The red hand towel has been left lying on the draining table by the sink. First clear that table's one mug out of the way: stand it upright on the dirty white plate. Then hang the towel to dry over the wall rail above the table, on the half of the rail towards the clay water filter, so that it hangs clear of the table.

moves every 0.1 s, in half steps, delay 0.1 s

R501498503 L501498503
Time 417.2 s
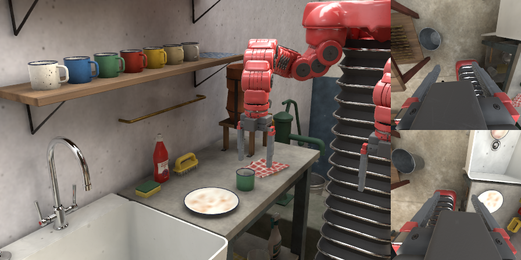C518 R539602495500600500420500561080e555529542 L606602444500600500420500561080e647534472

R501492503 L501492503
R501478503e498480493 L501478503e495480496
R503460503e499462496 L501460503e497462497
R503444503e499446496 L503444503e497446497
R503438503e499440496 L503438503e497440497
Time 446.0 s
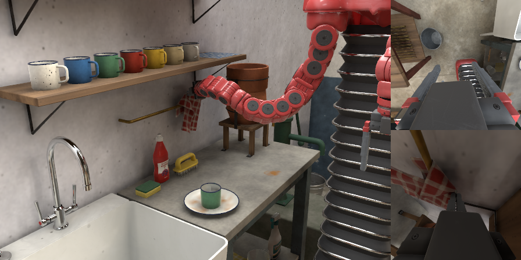C518 R488590683463531588488405528002e553588598 L606588444500600500420500561080e647521471

hold
hold
hold
hold
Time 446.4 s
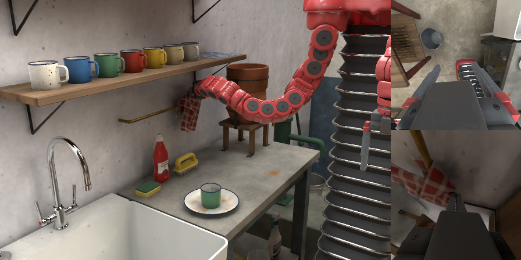C518 R489589683463531588488405528002e552588598 L606588444500600500420500561080e647521471

hold
hold
hold
hold
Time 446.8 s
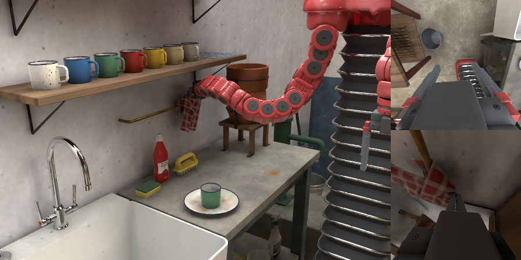C518 R489589683463531588488405528002e552588598 L606588444500600500420500561080e647521471

hold
hold
R501500503
R498504506498500499500
R496506507
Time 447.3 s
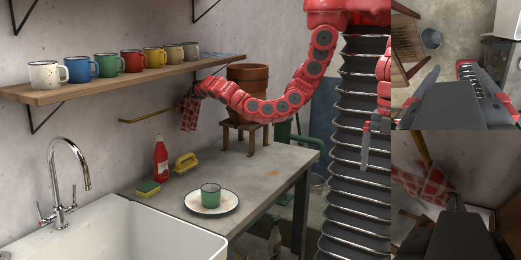C518 R489590683463531588488405528002e552588598 L606588444500600500420500561080e647521471

R493508508
R493508508498498499500
R493508508
R494506506496498499500
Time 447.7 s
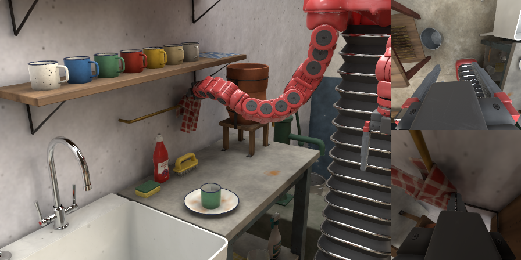C518 R487591684463532588488405529002e552589600 L606588444500600500420500561080e647521471

R494506506
R493506508496500499500
R493508508
R493508508
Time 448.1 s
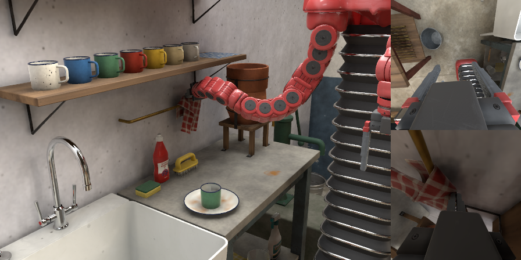C518 R486593685463533587487406531002e551588602 L606588444500600500420500561080e647521471

R494506506497500501500
R493506508
R493506508496500499500
R493508508
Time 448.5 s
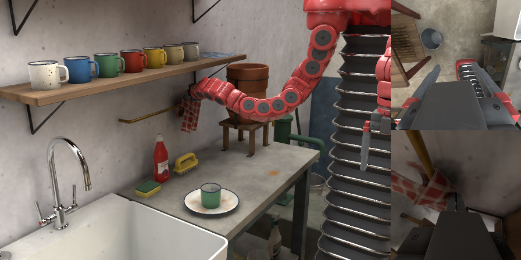C518 R484595687464534587487406532002e550588604 L606588444500600500420500561080e647521471

R494508506
R494510506498500499500
R497510503
R499510502
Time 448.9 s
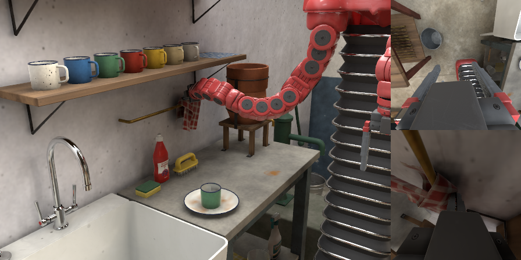C518 R483596688464536586486407533002e549588606 L606588444500600500420500561080e647521471

R502510501
R504510501
R504510501
R504498501
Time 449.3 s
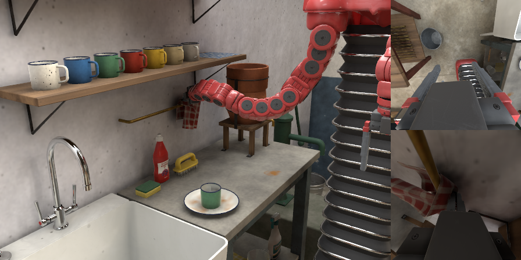C518 R482598688464535586486406533002e549589606 L606588444500600500420500561080e647521471

hold
hold
hold
hold
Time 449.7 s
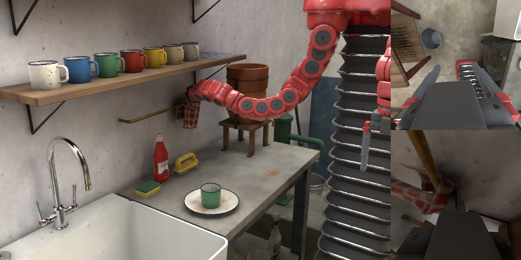C518 R482598688464536586486407533002e549589606 L606589444500600500420500561080e647521471

hold
hold
hold
hold
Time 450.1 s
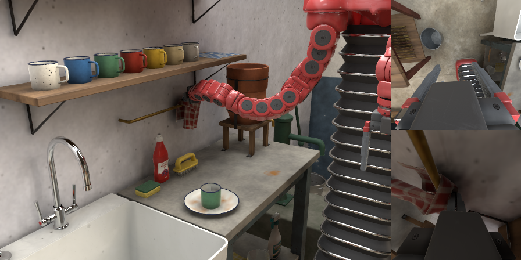C518 R482598688464536586486407533002e549589606 L606588444500600500420500561080e647521471

hold
hold
hold
hold
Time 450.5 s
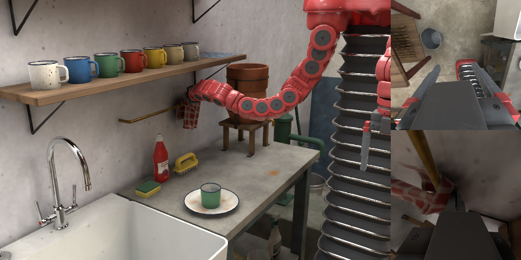C518 R482598688464536586486407533002e549589606 L606588444500600500420500561080e647521471

hold
hold
hold
hold
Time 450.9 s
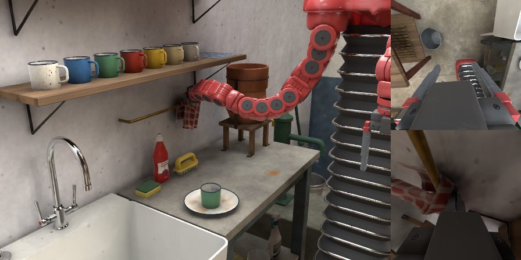C518 R482598688464536586486407533002e549589606 L606588444500600500420500561080e647521471

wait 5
R504498501500500500510
R503496503500500500509
R501492503500500500519
R501488504
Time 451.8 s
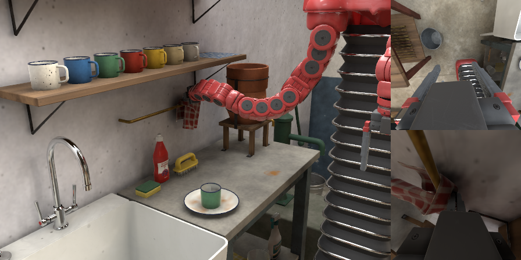C518 R482598688464536586486407533002e549589606 L606588444500600500420500561080e647521471

R501486504
hold
R503492503499500502500
hold
